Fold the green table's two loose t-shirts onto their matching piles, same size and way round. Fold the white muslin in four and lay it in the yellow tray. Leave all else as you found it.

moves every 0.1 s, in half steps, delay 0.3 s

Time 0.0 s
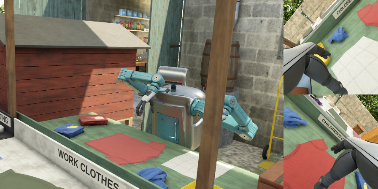C512 R511622682500600500428500431096t515488623i521606624m504606625e473577747 L600636625500600500572500569096t515512623i521394624m504394625e665636666

hold
R488500514500508500500
R471500536500520500500e490478533
R460500552500528500500e488468547
R457500557500532500500e488472547
R457500555500532500500e492470550
R458500553502530500500e492474548
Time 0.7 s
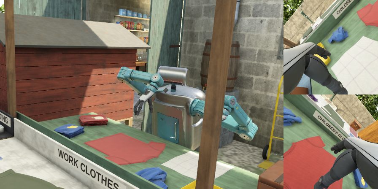C512 R507622687500600500421500438096t515488623i521606624m504606625e472575750 L600636625500600500572500569096t515512623i521394624m504394625e665636666

R457500555502530500500e488486542
R456500555502532500500e484494539
R456500553500532500500
R458500553500530500500
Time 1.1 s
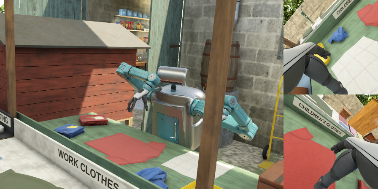C512 R498622699500600500409500458096t515488623i521606624m504606625e469569760 L600636625499600500572500569096t515512623i521394624m504394625e665636666

R457500555502530500500
R457500555502530500500
R458500553502530500500
R458500553502532500500e493494546
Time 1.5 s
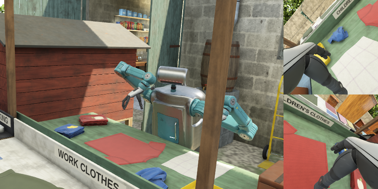C512 R489622711501600499402500480096t515488623i521606624m504606625e465569769 L600636625499600500572500569096t515512623i521394624m504394625e665636666

R458500553501532502500e502484552
R457500555500530502500e501490554
R456500555500530500500e491504551
R456502555502530500500e488512547
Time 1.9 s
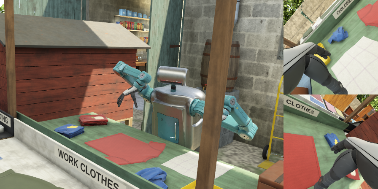C512 R479622723500600500400500504096t515488623i521606624m504606625e462569779 L600636625499600500572500569096t515512623i521394624m504394625e665636666

R458502553502530500500
R458500553500532500500
R458498553500532500500
R457500555502530500500e498510549
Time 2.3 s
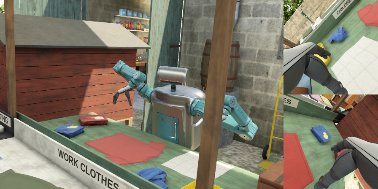C512 R470623735500600500404500526096t515488623i521606624m504606625e461569791 L600636625500600500572500569096t515512623i521394624m504394625e665636666

R458502553502530500500e508500551
R458500553500530502500e512498550
R470500540500522502500e510498535
R485500519502510500500e505498514
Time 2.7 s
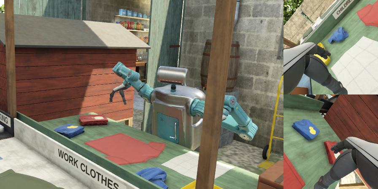C512 R461623747500600500412501548096t515488623i521606624m504606625e459573801 L600636625499600500572500569096t515512623i521394624m504394625e665636666

hold
hold
hold
hold
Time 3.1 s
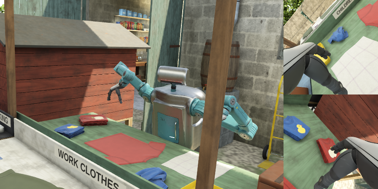C512 R455623754500600500420500559096t515488623i521606624m504606625e461573809 L600636625500600500572500569096t515512623i521394624m504394625e665636666

L498500500
L497502497501498502500
L495504497503498505500e495510497
L493506496505498505500e490516491
L489508493507498506500e492514492
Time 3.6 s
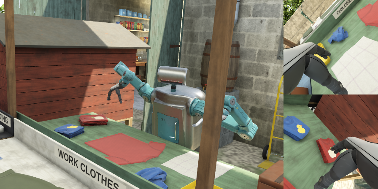C512 R456623754500600500419500559096t515488623i521606624m504606625e461572809 L600636625499600500572500569096t515512623i521394624m504394625e665636666

L487508493508496508500e490514491
L483510492508496510500e488516491
L480510491508496510500e484518488
L476512490510496511500e481520485
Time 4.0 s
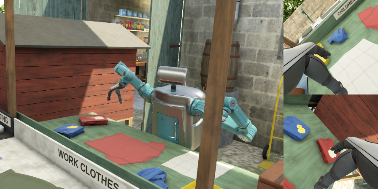C512 R456623754500600500419500559096t515488623i521606624m504606625e461573809 L598637624495600505571500570096t515512623i521394624m504394625e664638665

L474512489512496511500e478520482
L470512488512496511500e474522479
L464512487514496512500e473520477
L460510488514498512500e469520476
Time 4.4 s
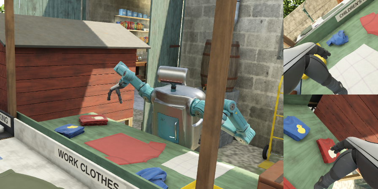C512 R456623754500600500419500559096t515488623i521606624m504606625e461572809 L593640622487598511569501573096t515512623i521394624m504394625e660642662

L455508489514498512500e465518473
L451508490514498510500e464516472
L445506490512498509500e460514470
L442502492512500509500e458510469
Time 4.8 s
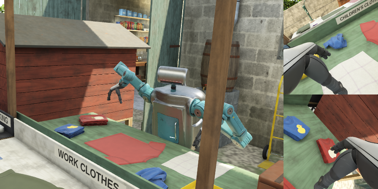C512 R456623754500600500419500559096t515488623i521606624m504606625e461573809 L584642620478595521567499574096t515512623i521394624m504394625e655646657

L440502493513500507500e454506468
L435500494511500505500e452504468
L431498497511502505500e449500465
L424498500511504505500e447498466
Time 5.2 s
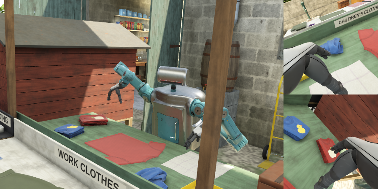C512 R456623754500600500419500559096t515488623i521606624m504606625e461573809 L572643619473591531567495574096t515512623i521394624m504394625e646649650

L419496505509506504500e444494468
L414494514505508503500e440492469
L408494521503510503500e437490470
L403494527503512503500e435486472
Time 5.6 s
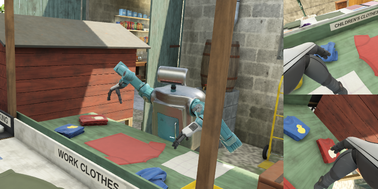C512 R455623754500600500419500559096t515488623i521606624m504606625e461573809 L556642619471587539569491572096t515512623i521394624m504394625e635648643

L403492534501514502500e434480474
L406490539498516500500e434474475
L412488540494516499500e435466478
L416488541490514498500e439462481
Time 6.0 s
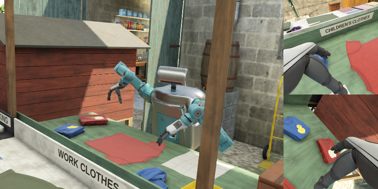C512 R456623754500600500419500559096t515488623i521606624m504606625e461573809 L536641624474586544575489565096t515512623i521394624m504394625e621646636

L422488540489512495500e442456484
L431488539487510495500e446450487
L438490534485508492500e451448490
L445492530485508492500e456446493
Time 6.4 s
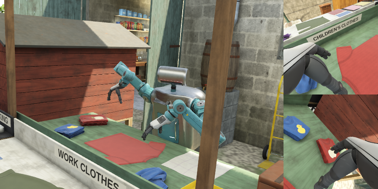C512 R456623754500600500419500559096t515488623i521606624m504606625e461573809 L517638633481589542582490557096t515512623i521394624m504394625e607638631

L453492525483506494500e462446497
L460492521481504493500e465446500
L466494514481502493500e471446501
L469494509481500493500e472448503
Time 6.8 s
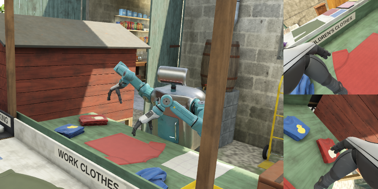C512 R455623754500600500419500559096t515488623i521606624m504606625e461572809 L505636640489594533585491552096t515512623i521394624m504394625e595627629

L476494504481500493500e478450505
L482494500483500494500e484452506
L484492496484498496500e488454507
L487492493484498496500e488464507
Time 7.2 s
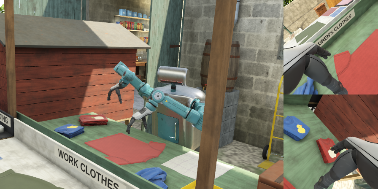C512 R456623754500600500419500559096t515488623i521606624m504606625e461573809 L498635642495598519585494552096t515512623i521394624m504394625e588615629

L489494493486498497500e490466508
L491496494488498497500e494472507
L496494493490498498500e492478506
L498496493492498498500
